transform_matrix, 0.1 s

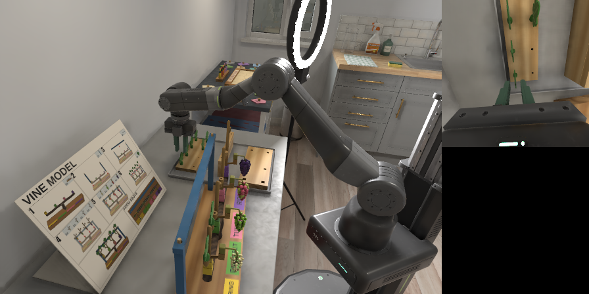R 499 -533 94, 0 0 -100, -82 57 0, 22. Base. Camera 742 434 692, -34 -79 -51, -93 37 4
matrix: -0.566 -0.825 0.001 0.499 -0.825 0.566 0.001 -0.533 -0.001 0.000 -1.000 0.094; gripper: 0.022
base: 0.000 0.000 0.000

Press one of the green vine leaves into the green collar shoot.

matrix: -0.565 -0.825 0.000 0.499 -0.825 0.565 0.002 -0.533 -0.001 0.001 -1.000 0.073
